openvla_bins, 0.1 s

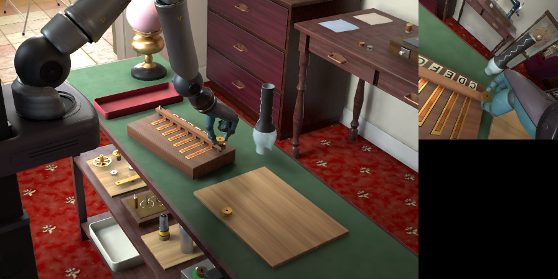R 30 -2 1684, -2 86 50, 84 -26 48, 10, tips 14 30 124, 15 65 125, 7 45 62, -10 43 56, -22 42 51. Base. Camera 940, 2 -86 -51

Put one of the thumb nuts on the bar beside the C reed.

128 127 128 128 127 128 32 128 126 128 128 130 128 128 128 128 128 128 128 128 128 128 128 128 128
